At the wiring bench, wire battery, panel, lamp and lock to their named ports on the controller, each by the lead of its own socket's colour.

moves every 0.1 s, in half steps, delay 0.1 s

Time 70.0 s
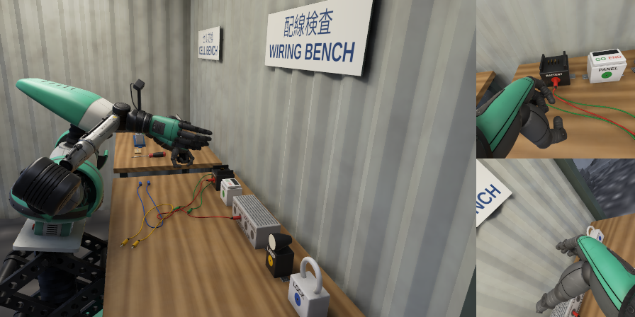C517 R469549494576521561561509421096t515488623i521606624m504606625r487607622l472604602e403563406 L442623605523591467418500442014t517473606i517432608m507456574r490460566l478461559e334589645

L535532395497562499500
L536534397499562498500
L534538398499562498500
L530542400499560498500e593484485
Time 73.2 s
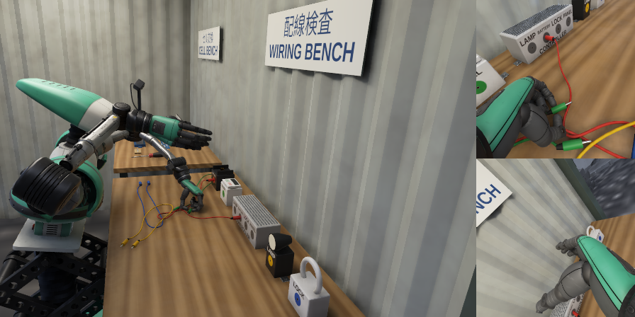C517 R469549494576521561561509421096t515488623i521606624m504606625r487607622l472604602e403563406 L454652557488590459404500527006t518469607i518440608m507456574r490460566l478461559e376586638

L500506500t500496500i501505500
Lt500495500i501505500
Lt499498499i500502499
L499506498t500493496i501507495m500500498r500499498l501499499
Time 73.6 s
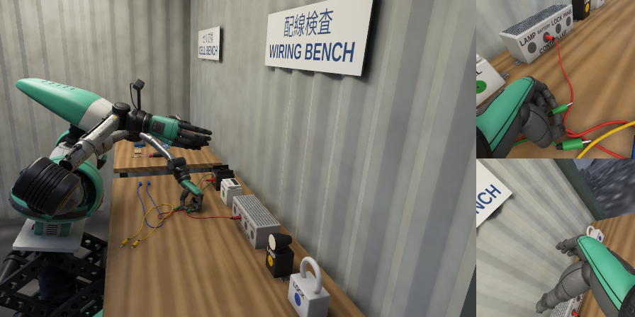C517 R469549494576521561561509421096t515488623i521606624m504606625r487607622l472604602e403563406 L454652557488590459404500527002t518468607i519444609m507456574r490460566l478461559e376586638

Lt500488494i502511493m500500497r500500497l501499497
Lt501486493i503513492m500500497
L500504500m500500497r500500497l501500497
Lm500500497r500500497
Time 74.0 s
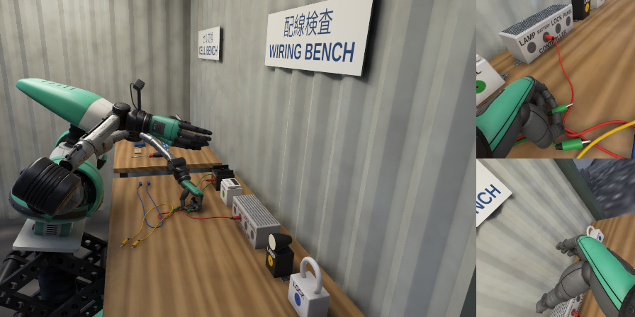C517 R469549494576521561561509421096t515488623i521606624m504606625r487607622l472604602e403563406 L454653557488590459404500527000t518466606i519445607m507456572r490460563l479460557e376586638

L500502500i503512493m500500497l500500498
L500498500m500500497r500500497l500500498
L500494500500494500500
L500488500500484500500i503513493m500500497r500499497l500499498
